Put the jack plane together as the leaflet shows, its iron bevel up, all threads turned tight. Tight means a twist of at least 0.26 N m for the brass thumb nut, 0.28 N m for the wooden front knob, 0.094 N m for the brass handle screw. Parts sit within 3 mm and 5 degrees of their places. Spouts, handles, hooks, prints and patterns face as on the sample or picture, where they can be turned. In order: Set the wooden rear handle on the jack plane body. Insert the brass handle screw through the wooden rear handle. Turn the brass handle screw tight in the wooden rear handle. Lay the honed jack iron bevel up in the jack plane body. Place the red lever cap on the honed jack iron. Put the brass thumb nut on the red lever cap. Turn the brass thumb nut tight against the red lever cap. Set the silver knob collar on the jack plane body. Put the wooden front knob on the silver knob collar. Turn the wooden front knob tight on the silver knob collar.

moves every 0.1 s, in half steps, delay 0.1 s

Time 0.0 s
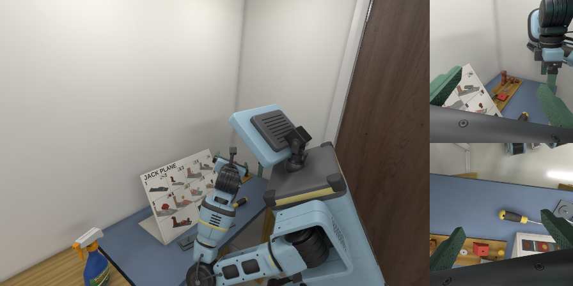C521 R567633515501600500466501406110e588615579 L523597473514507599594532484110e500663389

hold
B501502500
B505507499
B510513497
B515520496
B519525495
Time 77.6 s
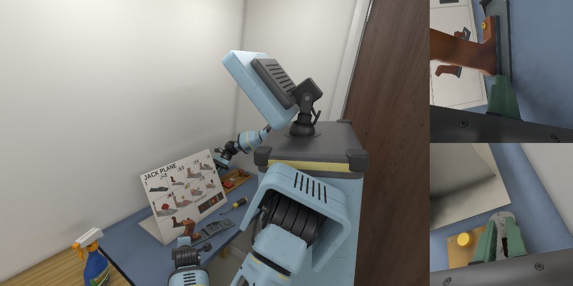C521 R506669561447569451433500574015e590591552 L477682436485557581510582444000e504642317

R500500500500500500540
R500500500500500500540
R500500500500500500540
R500502500500500500531
hold
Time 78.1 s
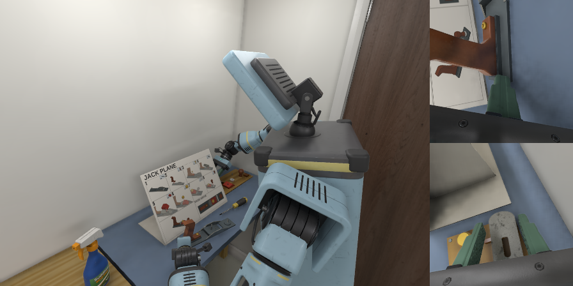C521 R506669561447569451433500574056e590591552 L477682436485557581510582444000e504642317

hold
hold
R497510495
R494524492499500503500
R492532489
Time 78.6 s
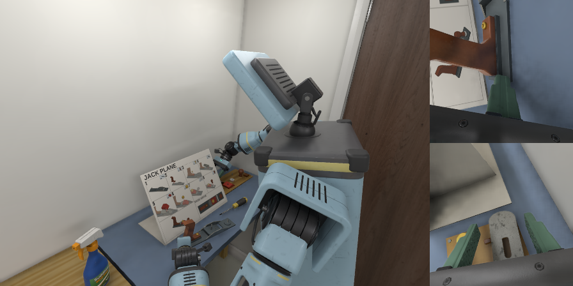C521 R506671560446569451433500574066e590592552 L477682436485557581510582444000e504642317

R491534487
R491528491
R492522493
R496514497500500500500
hold
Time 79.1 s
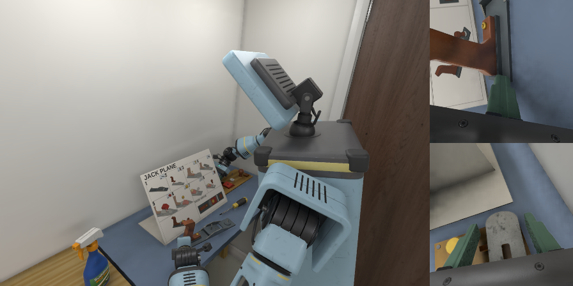C521 R504679557446568451433500574066e586596551 L477682436485557581510582444000e504642317

hold
hold
R500500500500500500473
R500498500
hold
hold
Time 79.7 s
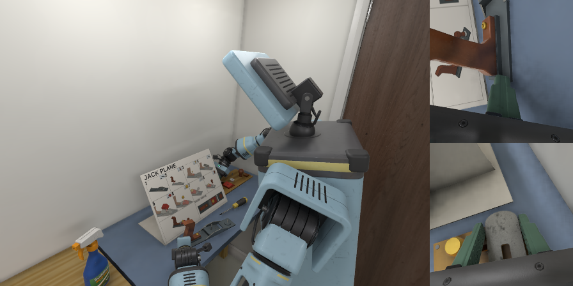C521 R504679557446568451433500574049e586597551 L477682436485557581510582444000e504642317

R500500500498498501500
hold
R498500501500500500500
hold
R500500500
hold
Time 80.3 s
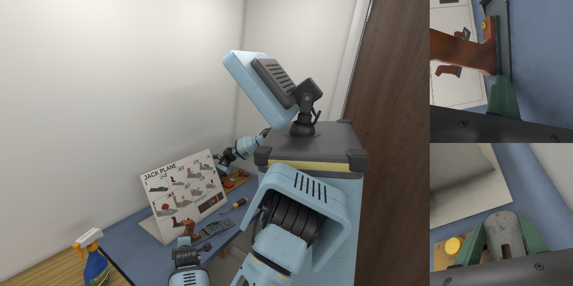C521 R503679557446568450432500573048e585597551 L477682436485557581510582444000e504642317

R500500500
Re508510498
Re512518496
Re513518495
R500500500e512518496
Re512520496
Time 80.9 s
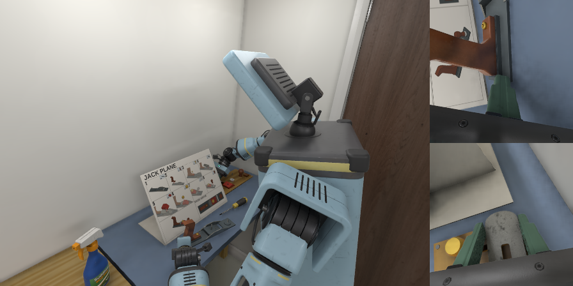C521 R503679557446568450432500573048e587600550 L477682436485557581510582444000e504642317

R499500498e511520494
Re511520494
Re510520493
Re508522494
Re507522492
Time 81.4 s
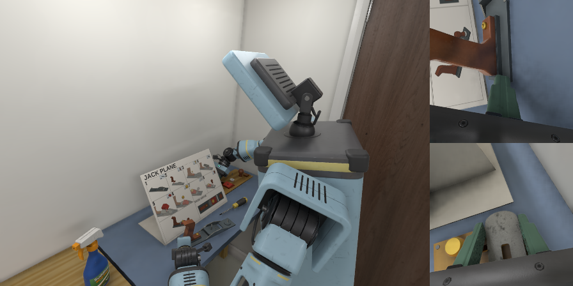C521 R503679557446568450432499573048e590605548 L477682436485557581510582444000e504642317

Re507522492
Re507522492
R499502498e506524490
R499500498498500501500e505524488
Re505526488
